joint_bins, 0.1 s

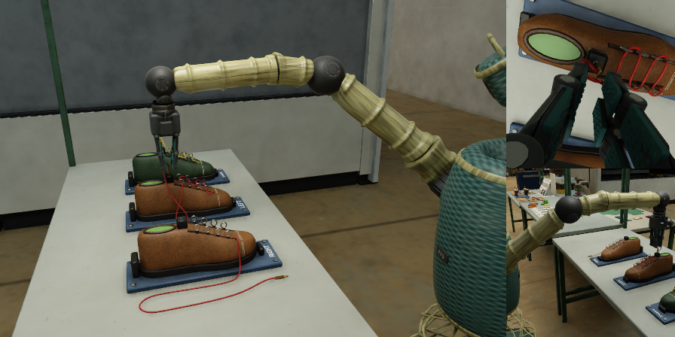R joints 133 12 27 52 -27 -87 90, 943 -226 1012, 0 0 -100, -98 -22 0, 18. Torso joints 366. Camera 767 969 1426, -6 -94 -35, -100 7 -1

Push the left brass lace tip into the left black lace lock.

128 128 128 128 128 128 128 0 128
